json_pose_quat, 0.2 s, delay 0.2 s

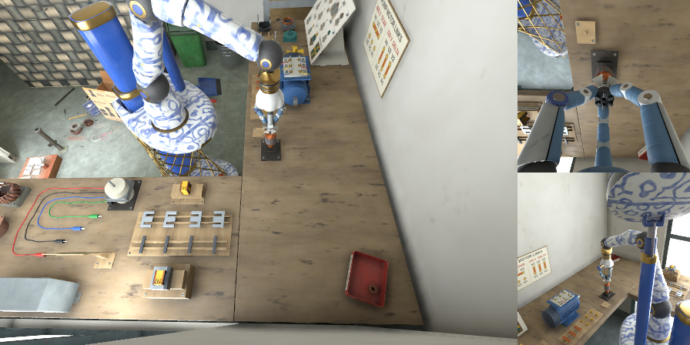R 471 175 168, -1 0 -100, 98 21 -1, 23, tips 0 -19 146, 18 8 146, -17 9 146. Base. Camera 860 -264 812, -38 35 -86, 74 67 -5
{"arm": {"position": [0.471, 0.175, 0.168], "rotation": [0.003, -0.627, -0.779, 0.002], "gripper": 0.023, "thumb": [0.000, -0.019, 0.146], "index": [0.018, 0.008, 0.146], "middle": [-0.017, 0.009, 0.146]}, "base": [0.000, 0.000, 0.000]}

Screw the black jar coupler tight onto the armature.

{"arm": {"position": [0.473, 0.175, 0.168], "rotation": [0.001, -0.915, -0.404, 0.003], "gripper": 0.008, "thumb": [0.000, -0.006, 0.141], "index": [0.001, 0.002, 0.137], "middle": [-0.002, 0.001, 0.138]}}
